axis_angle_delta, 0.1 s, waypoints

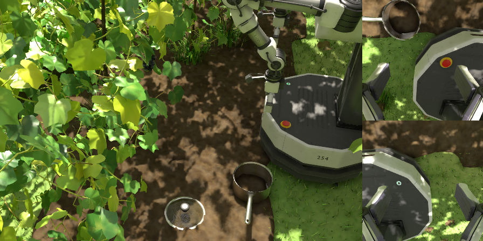R 269 -253 445, 0 1 -100, -4 -100 -1, 96. L 269 253 444, 0 -1 -100, 4 -100 1, 96. Camera 326 1671 1603, 16 -72 -67, -98 -22 0

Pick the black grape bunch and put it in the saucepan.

right position: -0.1 0.0 -2.9; rotation: -0.07 -0.89 0.46 0.2
left position: -0.1 0.0 -2.9; rotation: -0.04 -0.99 -0.11 0.1
